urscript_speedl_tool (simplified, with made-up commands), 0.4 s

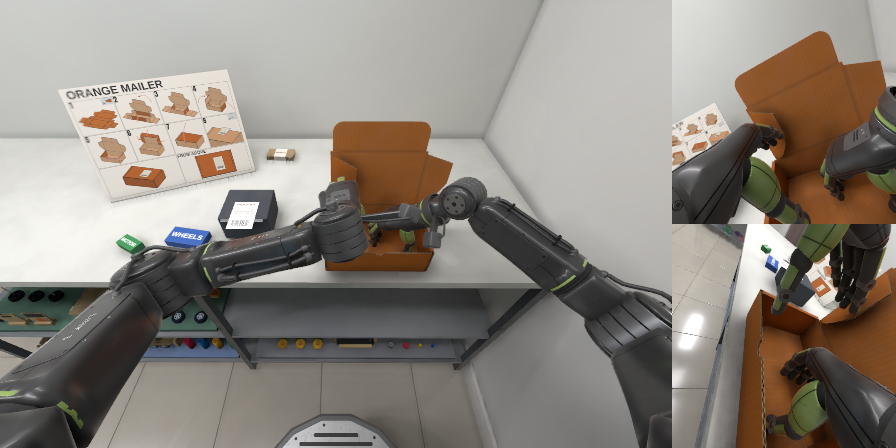R 129 520 409, -1 100 0, -86 -1 51, 60, tips 15 9 124, 21 84 125, 4 85 125, -13 85 122, -28 87 109. L 38 413 416, 17 90 39, 15 37 -92, 96, tips 15 13 122, 23 -109 122, 4 -107 125, -13 -108 121, -28 -104 102. Base. Head 0 47. Camera 1338, 0 73 68, 100 0 0

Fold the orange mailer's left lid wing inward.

right: speedl(in_tool([0.001, 0.000, 0.000, 0.00, 0.00, 0.00]), a=5)
right: rq_move(135)
right: set_thumb([0.000, 0.003, 0.000])
right: set_index([0.000, 0.000, 0.000])
right: set_middle([0.001, -0.003, 0.000])
right: set_ring([0.000, 0.000, 0.000])
right: set_little([0.000, 0.000, 0.000])
left: speedl(in_tool([-0.050, 0.094, -0.066, -0.38, -0.08, 0.31]), a=5)
left: rq_move(0)
left: set_thumb([0.000, 0.000, 0.000])
left: set_index([-0.004, 0.005, 0.004])
left: set_middle([0.000, 0.000, 0.000])
left: set_ring([0.000, 0.000, 0.000])
left: set_little([0.000, 0.000, 0.000])
set_base([0.000, 0.000, 0.000])
set_head([0.00, 0.00])
